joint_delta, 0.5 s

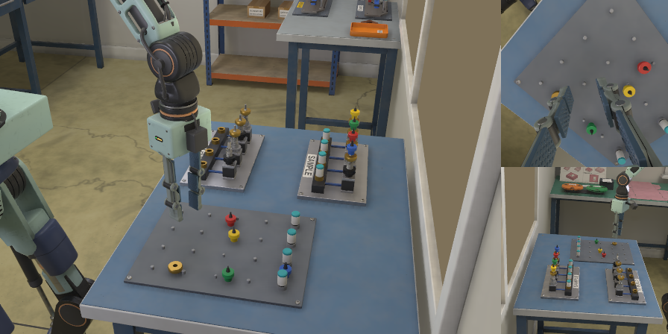R joints -16 32 -18 111 15 39 11, 486 11 96, 0 0 -100, 37 93 0, 36. Torso joints 397. Base. Camera 863 -750 673, -27 82 -51, 95 31 0

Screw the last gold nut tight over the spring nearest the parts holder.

R681539615488416453054500 B500500500
